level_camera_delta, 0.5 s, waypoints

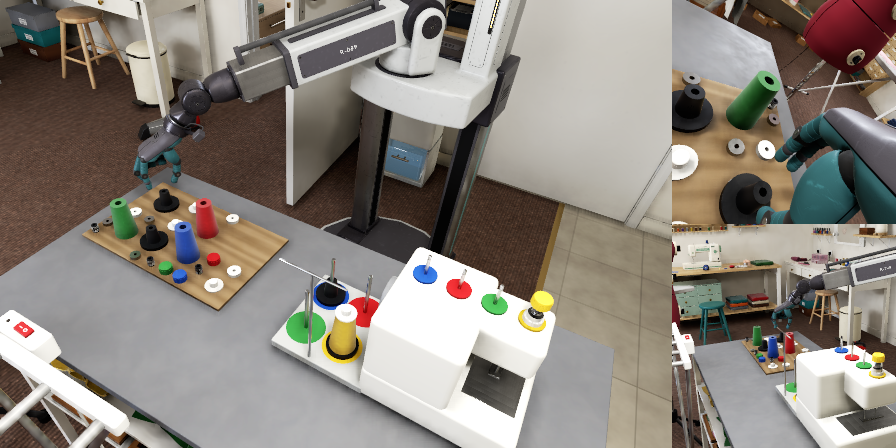R -393 712 962, 0 100 -1, -91 -1 -42, 46, tips 15 17 122, 24 78 123, 6 78 123, -9 31 79, -18 32 70. Base. Camera 798, 4 65 76, 100 -6 0

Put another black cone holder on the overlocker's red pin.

R500508500500500501501t500500500r500500499l500500501 B500500500
